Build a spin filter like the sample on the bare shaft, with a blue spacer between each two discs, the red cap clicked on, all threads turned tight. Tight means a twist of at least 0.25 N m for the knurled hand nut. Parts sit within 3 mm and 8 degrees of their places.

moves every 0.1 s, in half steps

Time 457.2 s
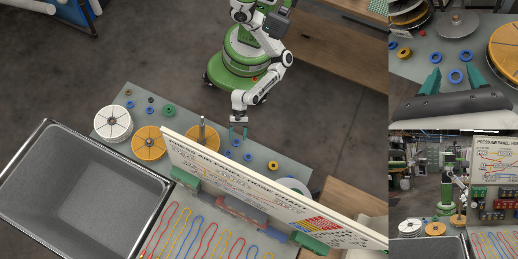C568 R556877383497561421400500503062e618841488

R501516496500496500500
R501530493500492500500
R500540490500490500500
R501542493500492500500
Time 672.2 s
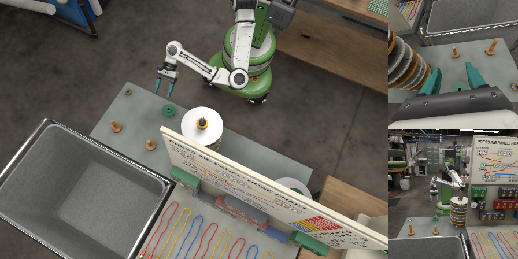C568 R455832428469562428408500539059e548805434

R418552557500520500500e441528525
R419554555500518500500
R417554554499518502500
R417552554500520503500
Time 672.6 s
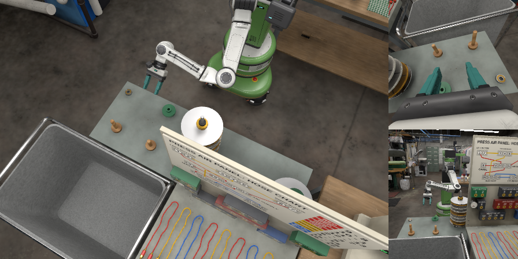C568 R437843440460562432414501551059e535810439

R419554555502520501500
R419554555500520500500
R417556554500520500500
R419556553500520500500
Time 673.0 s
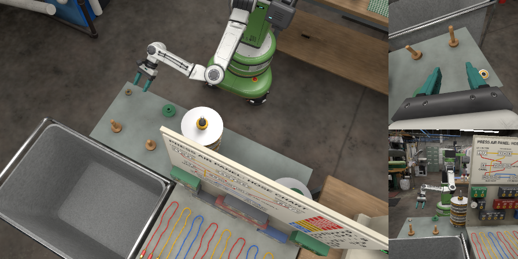C568 R420855452451562438422500563059e522813446

R420558551502520501500
R423562548502520501500
R429566540500520500500
R439566531500518500500
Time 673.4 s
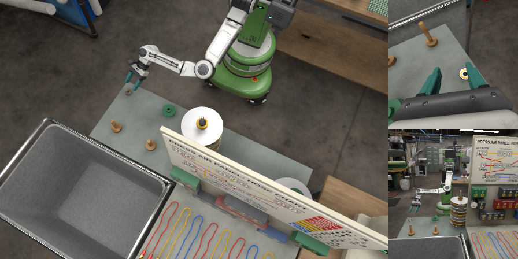C568 R404869462443562446432501573059e511815455

R456552519502514501500
R474534510502510501500
R487514503
R497504500
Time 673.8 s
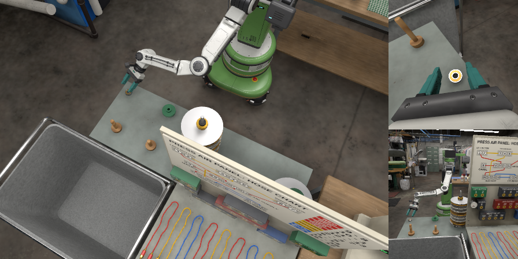C568 R397877464439562451437500578059e507816460

hold
hold
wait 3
R498506499
R497516495
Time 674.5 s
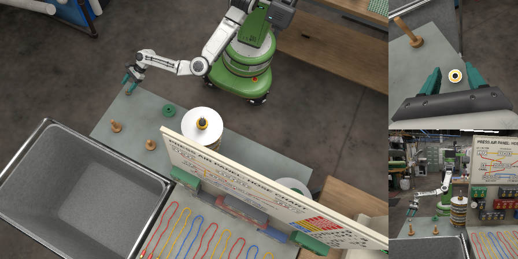C568 R397877464439562451437500578059e507816460

R495528493
R492538494
R494542495
R497538497499500502460
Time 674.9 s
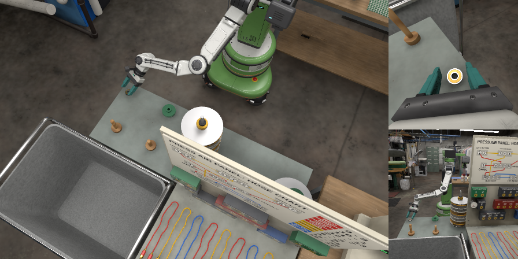C568 R396885463439562451437500578059e505818463

R500526500499500502460
R500516500500500500460
hold
hold
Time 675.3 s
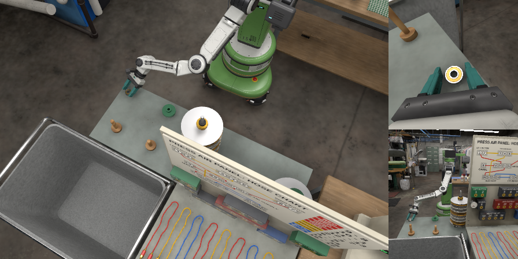C568 R396889463439561450437500578050e504819465

R502498501500500500460
R502500501500500500460
hold
R500500500
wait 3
R501488498
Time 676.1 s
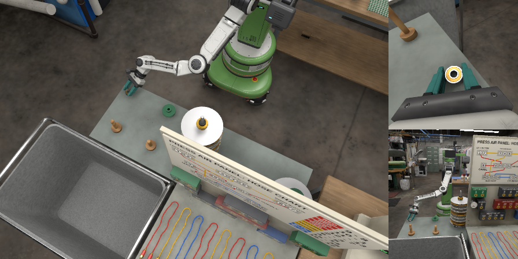C568 R396889463439561450437500578040e505819465

R505472497500498500500
R517446488500494500500
R530428478500492500500
R548418467500488500500
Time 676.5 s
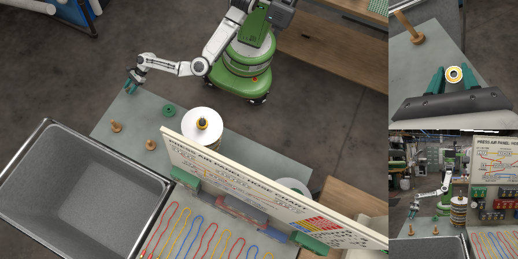C568 R399879461440561449435500576040e508818459

R561418459500486500500
R569420453500486500500
R572424450500486500500
R574428450498486499500
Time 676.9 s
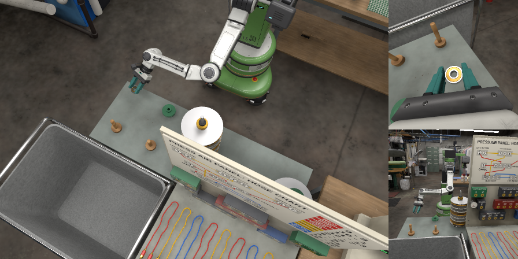C568 R413863451445562443428499569040e520815448

R576430448498486499500
R578432448500486500500
R578432448500486500500
R578432448500486500500
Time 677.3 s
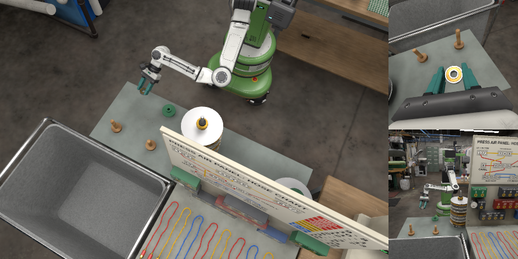C568 R429848441451561438422500562040e533810440

R577432446500486500500
R577430446500486500500
R578432448498486499500
R578432448498486499500
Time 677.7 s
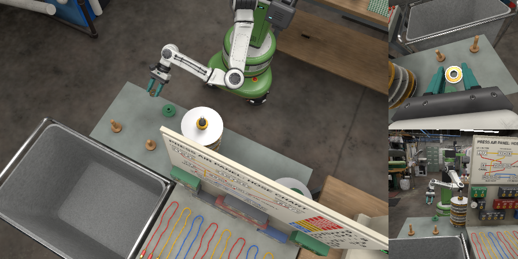C568 R445834430457561434416500555040e547804433

R578432448500486500500
R578432448500486500500
R578430448500486500500
R578432448500486500500
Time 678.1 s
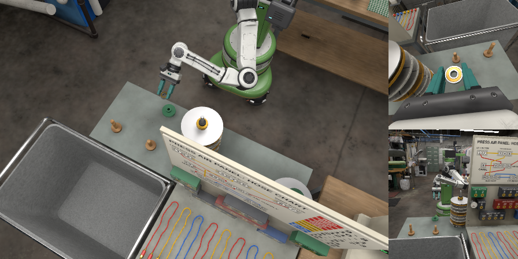C568 R462820419463561430411500546040e560798430

R578432448500488500500
R580434449500488500500
R580434449500486500500
R580434449500486500500e560470502
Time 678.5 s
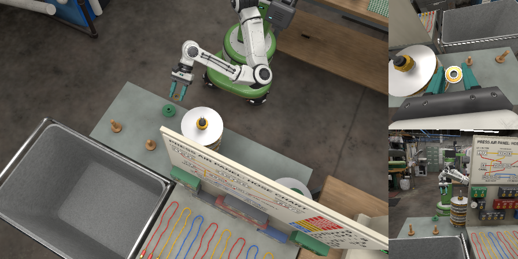C568 R479806408470562427407500538040e574790428

R580436449500486500500e557472505
R581440447498486499500e561472508
R581446447498486499500
R583456446500486500500
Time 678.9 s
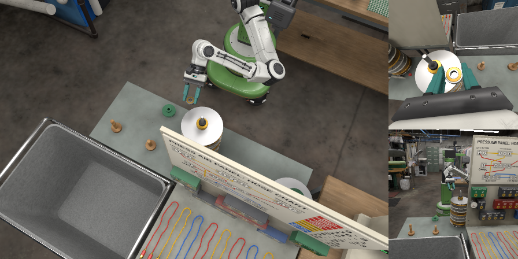C568 R496794397478561424404500528040e587784430

R580466449500488500500
R563480461500490500500
R540490476500494500500
R517498488
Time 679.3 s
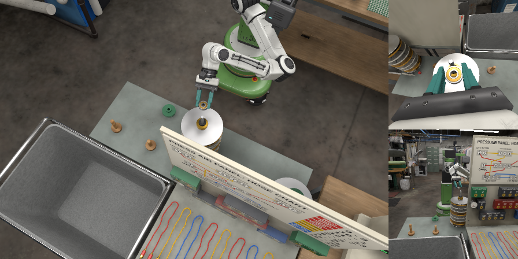C568 R509789389483562423402500522040e597782433

R505498497
hold
hold
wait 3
R498500490
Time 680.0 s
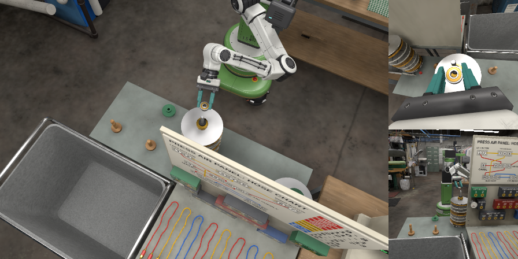C568 R510789388483562423402500522040e597782434

R495500478
R490502461
R488502452
R492506460
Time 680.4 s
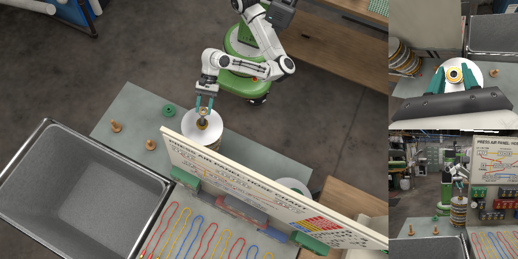C568 R508790381483562423402500521040e595782433

R495512475
R498518490
R500524497
R500536500
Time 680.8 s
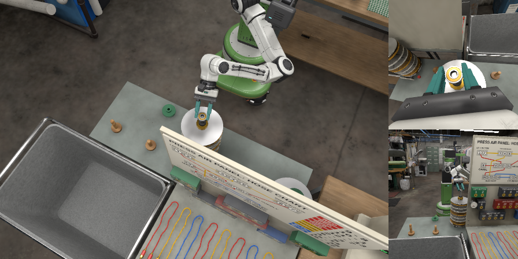C568 R507793377483562423402500522040e595784433

R499548502
R499552502
R500544500
R500530500
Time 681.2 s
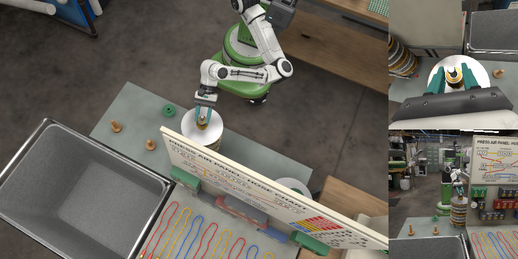C568 R507803377483562423402500521040e596790435

R500516500
hold
hold
R500500500500500500513
hold
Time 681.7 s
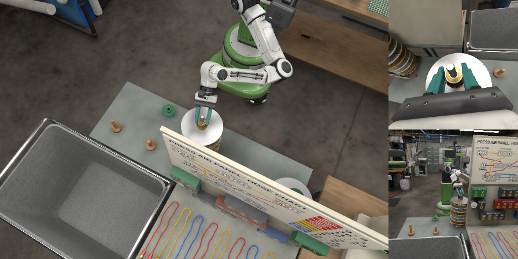C568 R507806377483561423402500522040e596791436

hold
hold
hold
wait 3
R501494508
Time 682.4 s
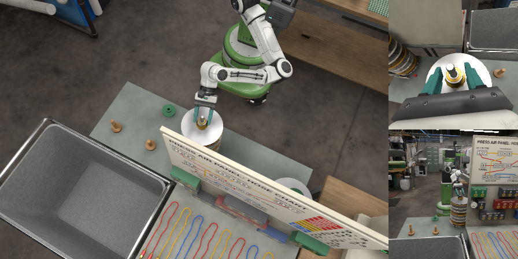C568 R507806377483562423402500522053e596791436

R503486518
R502478535
R497476554
R477486569500502500500
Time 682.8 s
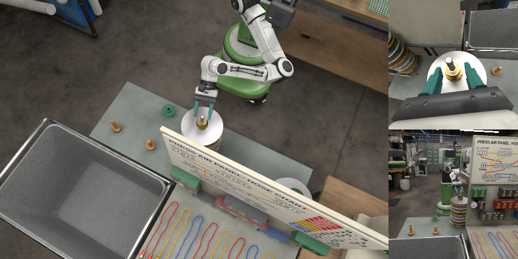C568 R507802384483561423402500522053e597790436

R457500576500506500496
R438520573500510500500
R426536566500514500500e443526487
R422548561501514498500
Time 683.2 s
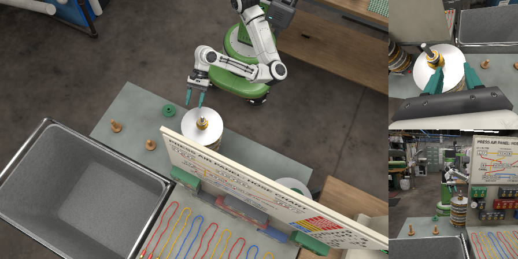C568 R495805399477561424404500528049e588792433

R425554558500514500500
R432564555500514500500
R440572555500514500500
R447580552500514500500
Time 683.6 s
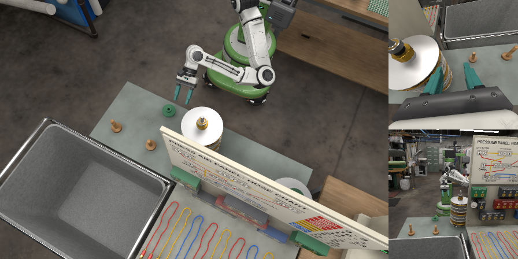C568 R481819411470561427407500538049e577799433

R454584550500514500500
R458588546500516500500
R459590547500516500500e485548524
R462592544500514500500
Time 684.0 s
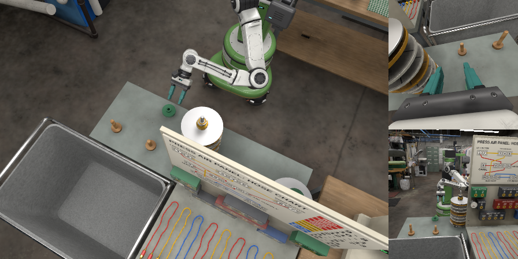C568 R471837421463561430412500547049e573809436

R463594542502514501500
R464594538502514501500
R467596535500516500500
R469594529500516500500
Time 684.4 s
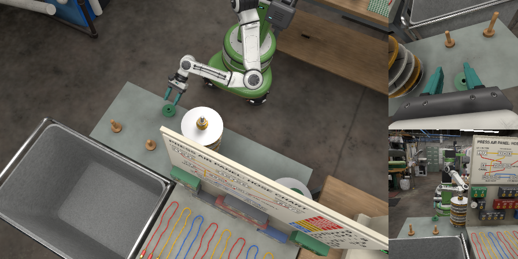C568 R464858429456561435417500556049e570817441

R472586521500514500500e491528521
R480564512500510500500
R489542507500506500500
R496520502
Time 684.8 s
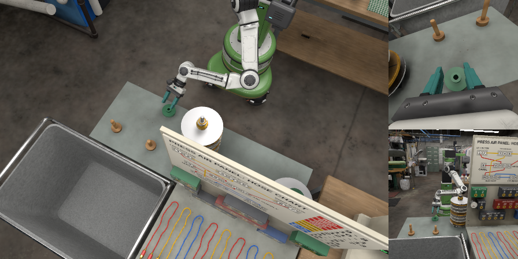C568 R459872432451561438422500562049e568821444

R499506502
hold
hold
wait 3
R500506497
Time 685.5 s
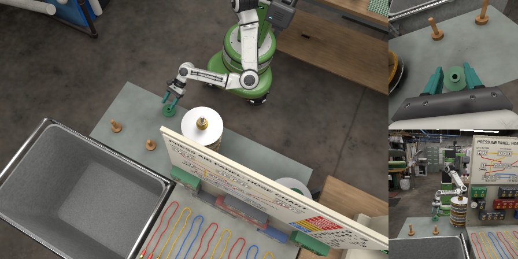C568 R459873433451561438422500563049e567821445

R498516496
R497530495
R498538493
R499540494
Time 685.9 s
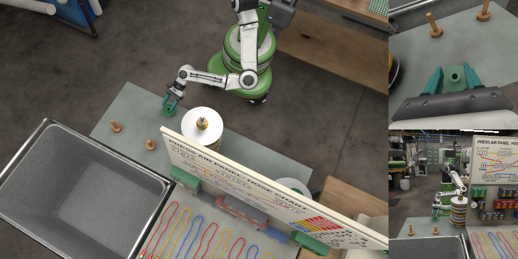C568 R459878431451561438422500562049e567823446

R500538497500500500460
R500526500500500500460
R500514500500500500460
R500506500
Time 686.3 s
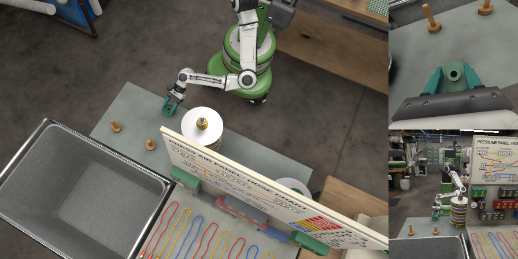C568 R459884431451561438422500562049e566824447

hold
R500500500500500500460
R500500500500500500467
hold
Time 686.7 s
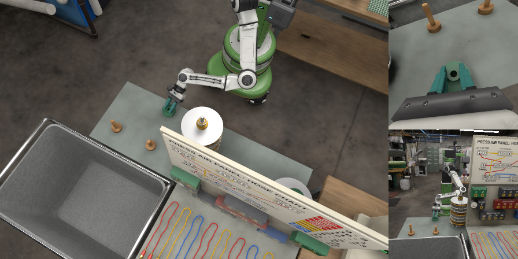C568 R458885431451561438422500562029e566824447

hold
hold
hold
R501488498
R503472497500498500500
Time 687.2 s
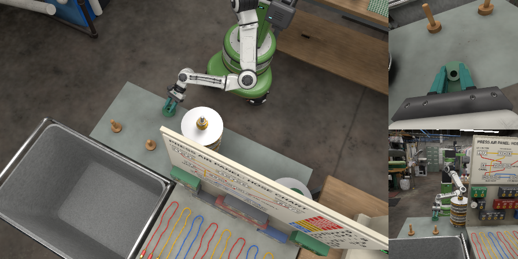C568 R459883431451561438422500562029e566824447

R508442493500494500500e510488490
R514416489500492500500e514482486
R521400481500488500500
R526396475500486500500
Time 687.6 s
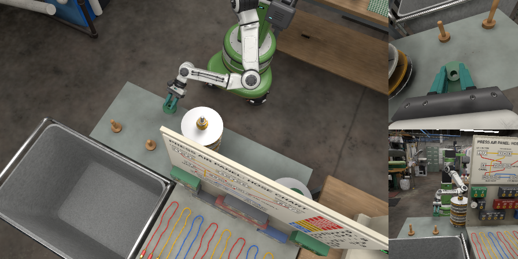C568 R462866428455562435418500557029e569820444

R531394471500486500500
R534394468500488500500
R535396467499486502500
R535396467499486502500e514464480
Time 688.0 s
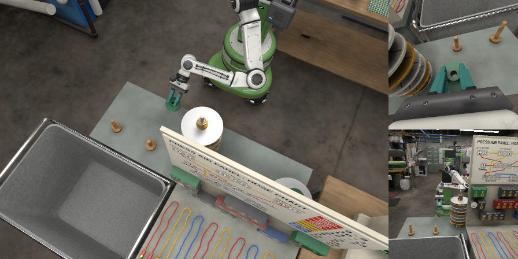C568 R469844421461562431413499549029e572812438

R538396466500486500500e512464482
R539396465498486499500
R539398465498486499500
R540398463500486500500
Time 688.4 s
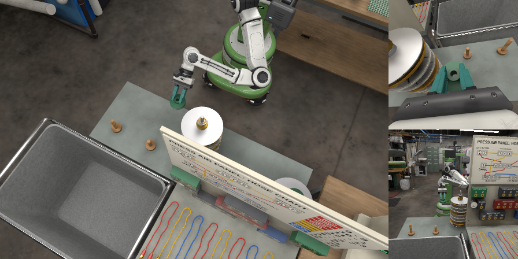C568 R477823414469562428408500540029e575803434

R543400463499488502500
R547402461499488502500
R551406459500486500500
R557410459498486499500
